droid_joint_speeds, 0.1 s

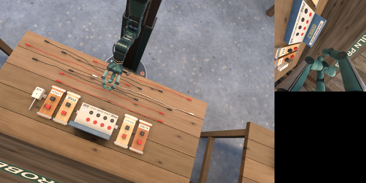R joints 0 -11 140 0 -99 0, 466 0 258, 94 0 -34, 34 0 94, 24, tips 0 30 107, 14 8 153, -14 8 153. Torso joints 811. Base. Camera 728 119 1194, -31 5 -95, -34 93 16

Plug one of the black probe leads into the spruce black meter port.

[-0.01, 0.03, 0.04, 0.00, -0.06, 0.01, 0.84, 0.000, 0.000, 0.000, 0.000, 0.000, 0.000, 0.000, 0.000, 0.000, -0.055, 0.000, 0.000, 0.00]
